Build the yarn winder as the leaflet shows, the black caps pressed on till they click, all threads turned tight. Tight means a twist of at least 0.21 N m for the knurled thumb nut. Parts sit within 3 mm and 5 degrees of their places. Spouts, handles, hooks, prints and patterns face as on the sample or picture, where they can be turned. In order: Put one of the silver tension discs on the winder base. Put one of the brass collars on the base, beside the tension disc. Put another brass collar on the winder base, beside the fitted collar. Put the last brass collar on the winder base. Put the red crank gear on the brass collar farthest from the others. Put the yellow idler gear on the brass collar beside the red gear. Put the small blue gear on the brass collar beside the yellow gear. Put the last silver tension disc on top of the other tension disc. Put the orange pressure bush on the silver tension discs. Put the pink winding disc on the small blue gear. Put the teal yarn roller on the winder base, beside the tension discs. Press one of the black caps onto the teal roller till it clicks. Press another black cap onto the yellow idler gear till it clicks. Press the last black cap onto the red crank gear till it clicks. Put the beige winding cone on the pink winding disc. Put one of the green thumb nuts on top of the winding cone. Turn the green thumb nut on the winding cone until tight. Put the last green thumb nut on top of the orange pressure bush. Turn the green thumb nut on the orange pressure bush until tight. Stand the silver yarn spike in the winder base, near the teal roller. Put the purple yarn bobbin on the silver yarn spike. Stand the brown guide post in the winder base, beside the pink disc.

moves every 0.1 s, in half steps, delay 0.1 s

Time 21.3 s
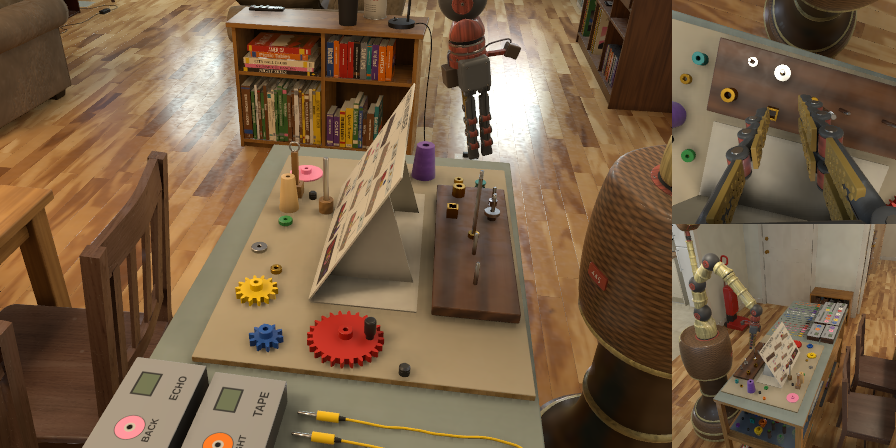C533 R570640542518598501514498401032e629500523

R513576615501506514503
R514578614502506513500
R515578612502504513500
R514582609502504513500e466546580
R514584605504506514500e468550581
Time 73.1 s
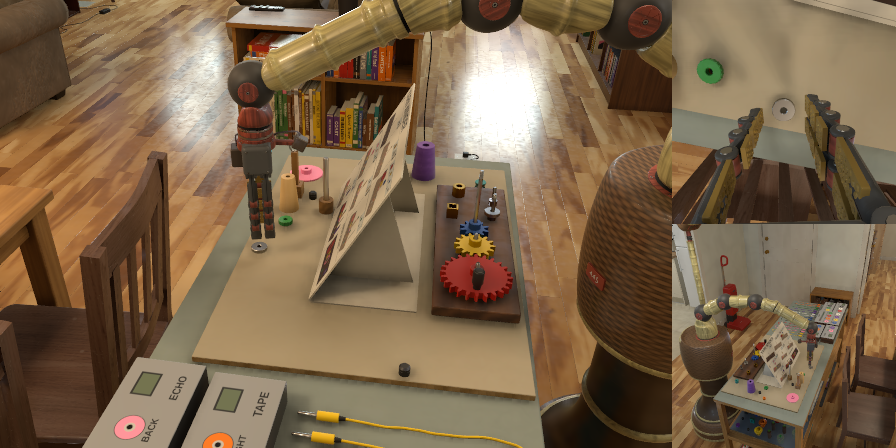C533 R465675518502600500508500400046e563568514

hold
R504496500
hold
hold
hold
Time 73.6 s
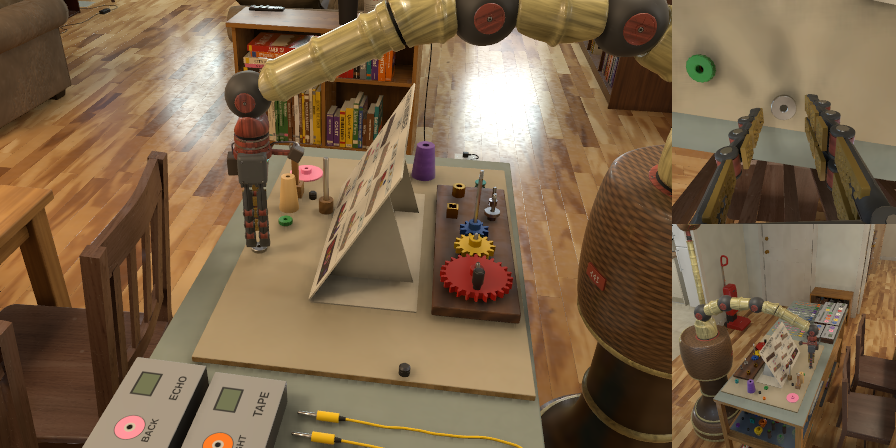C533 R464676518500600500507500400046e563568514

hold
R505496499
hold
R505496499
hold
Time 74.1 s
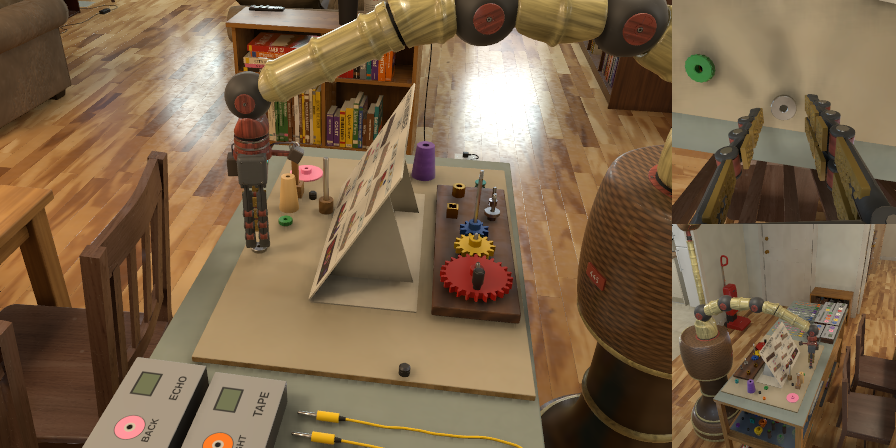C533 R465676518500600500507500400046e563568514

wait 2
R503512499
R503526499
R503534499
R503524499
R503510499499500502500
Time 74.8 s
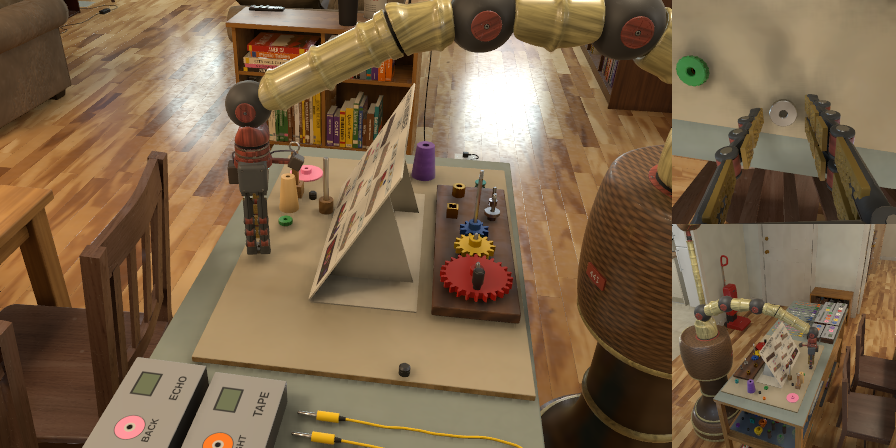C533 R464682518501600500507500400046e562572514

hold
hold
hold
R503496499500500500480
hold
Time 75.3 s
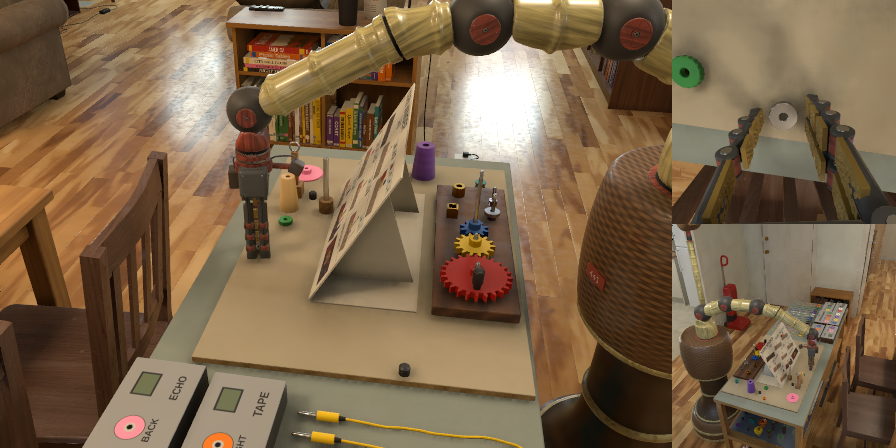C533 R464683518500600499507499400046e562572515

hold
hold
hold
hold
hold
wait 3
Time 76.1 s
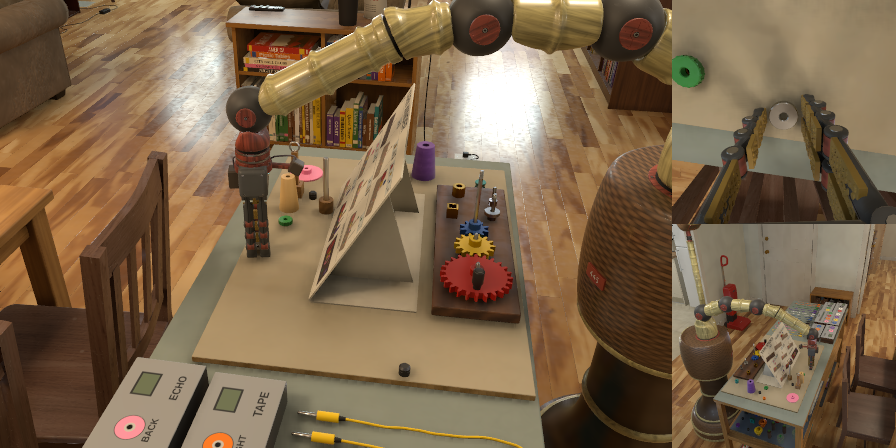C533 R464683518500600499507499400030e562572515

hold
hold
R504496498500500500494
hold
hold
R504496500
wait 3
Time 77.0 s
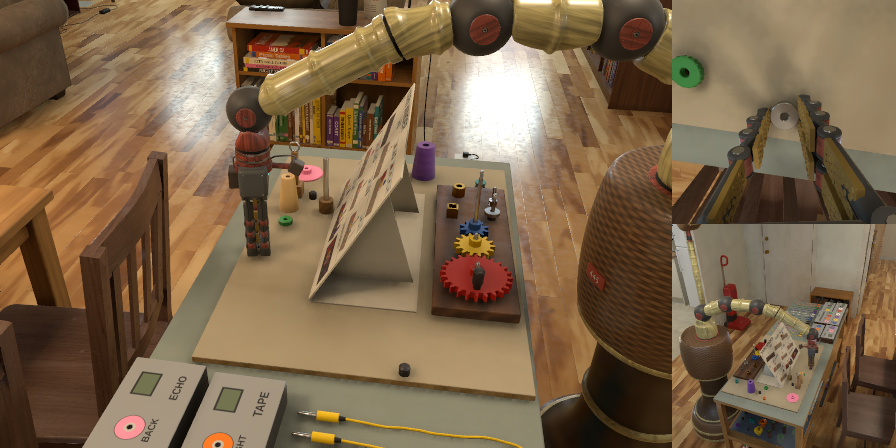C533 R464683518500600499507499400030e562572515

R507470499
R516442500
R536408505
R563396511500502500500
R580390513
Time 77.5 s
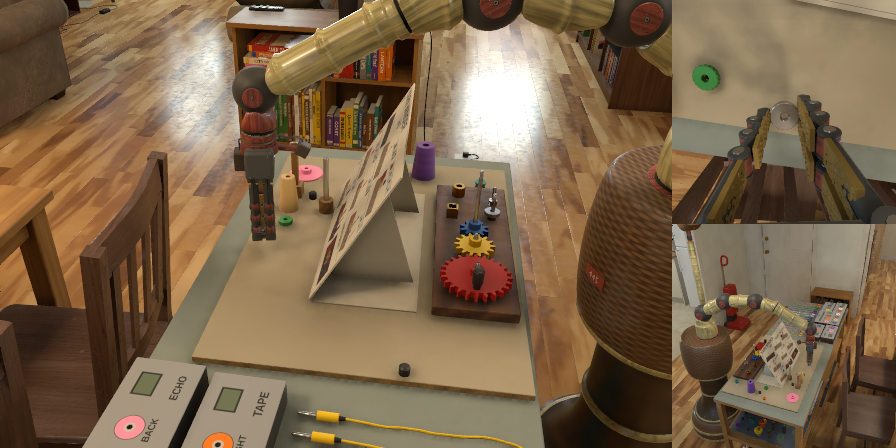C533 R469671519500600500507500400030e565562515

R589394514499504497500
R589400514
R591404515
R592404516501502498500
R592402516
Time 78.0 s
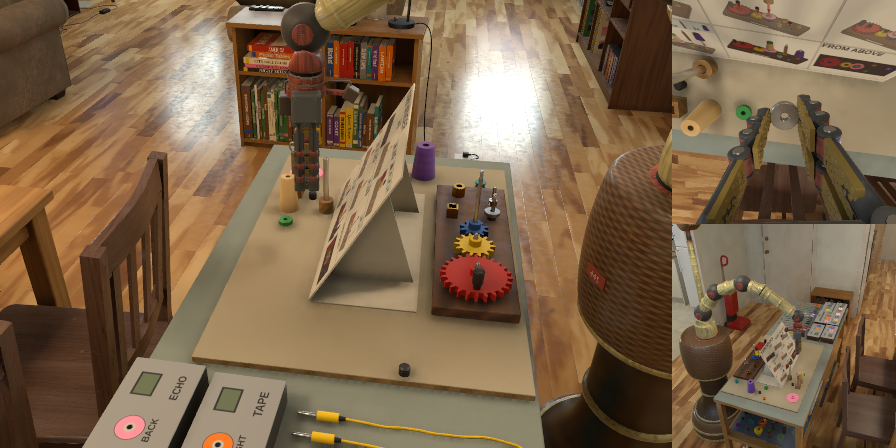C533 R493644523499600499504499400030e588526517

R594402517499502497500
R595404515500502496500
R595406515500504496500
R597408516
R603416517
